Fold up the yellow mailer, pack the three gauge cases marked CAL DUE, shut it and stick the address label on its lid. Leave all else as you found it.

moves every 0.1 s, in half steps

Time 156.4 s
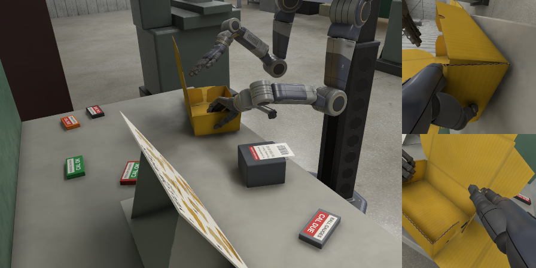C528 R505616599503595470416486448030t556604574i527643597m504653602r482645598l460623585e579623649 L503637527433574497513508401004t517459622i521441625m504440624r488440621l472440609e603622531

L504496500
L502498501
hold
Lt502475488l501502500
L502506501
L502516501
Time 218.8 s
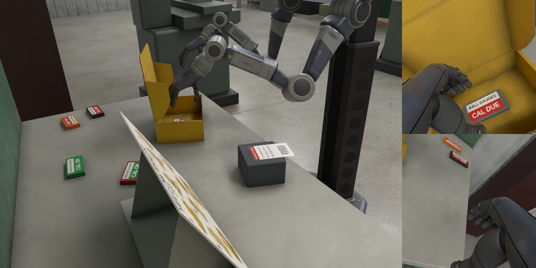C528 R479616645488599497403488481075t515502625i521592626m504592625r487592622l472592608e566620646 L477616543496598522600503506066t515494624i521412626m504412625r487411621l472409609e573604519

R425512574502506497500 L582446462491490504500t500502500i500498500m500498500r500499500l500499500
R433510584501506498500 L592472456489490503500r500499500
R449506593501508498500 L599490453489490503500t500502500r500498500l500499500
R470500600501508498500 L601496450488492505500i500499500m500499500r500499500
R507494596501508498500 L601500450488492505500t500502500i500499500m500498500r500498500l500498499e574538508
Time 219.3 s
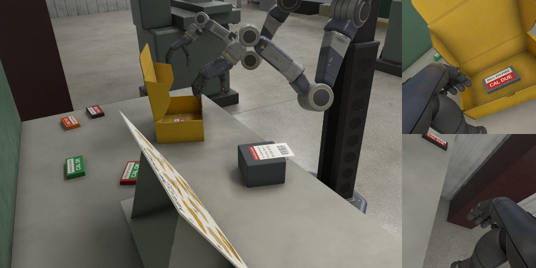C528 R462618668492600498401492487075t515502625i521592626m504592625r487592622l472592608e551613652 L501608531489599511598509515071t515496625i521410626m504410625r487409621l473409608e588613518

R549486579502508497500 L601502452489490503500i500499500r500499500e576534516
R584482551500508496500 L602504451489490503500i500498500r500499500l500498499
R601480521500506496500 L601506450488492505500m500499500r500499500l500499500
R606480501500506496500 L594506453489492503500i500499500
R607482486500506496500 L581506459490492501500
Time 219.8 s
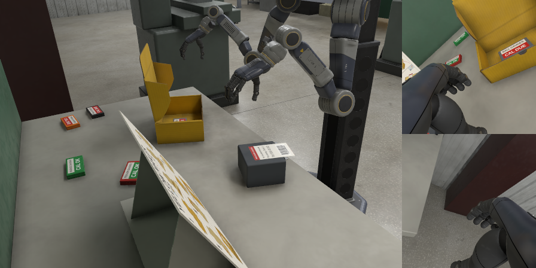C528 R483614681495600499400495493075t515502625i521592626m504592625r487592622l472592608e557616654 L528609518484599500596516523074t515497625i521408626m504408625r487408621l473406608e610622529

R608484477501506494500 L559506470493494500500
R605484471501506494500 L536504482496496500500
R602484464500506493500 L517502491
R599484460499506495500 L506502497
R586488464500504496500 L503500499500500500500
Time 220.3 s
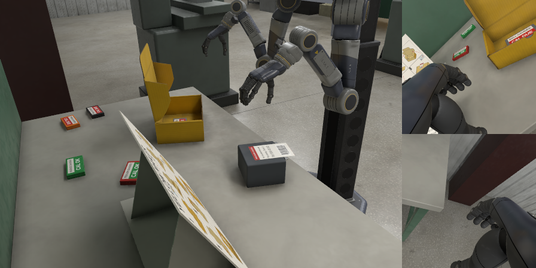C528 R512610673499600500400499500075t515502625i521592626m504592625r487592622l472592608e571622650 L536610514484599496595517525074t515498625i521408626m504408625r487408621l473407608e615624537

R564492473e536510502
R546494480e536506518
R526496487e524502518
R511498493498500499500e511500509
R505500496498500499500
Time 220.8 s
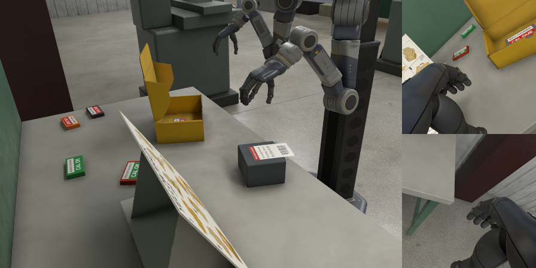C528 R522608668500600501400500500075t515502625i521592626m504592625r487592622l472592608e580623652 L536610514484599496595517525074t515498625i521408626m504408625r487408621l473407608e615624536

R503500499
hold
hold
B502499503
B506496511
B511492523
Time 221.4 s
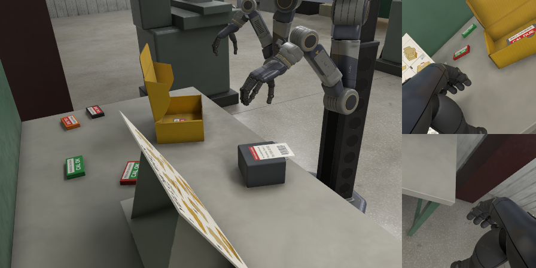C528 R521608667500600500400500499075t515502625i521592626m504592625r487592622l472592608e578623652 L537610513483599496595517526074t515498625i521408626m504408625r487408621l473407608e615624537

B517488536
B522484547
B527480556
B531478564
B534477570
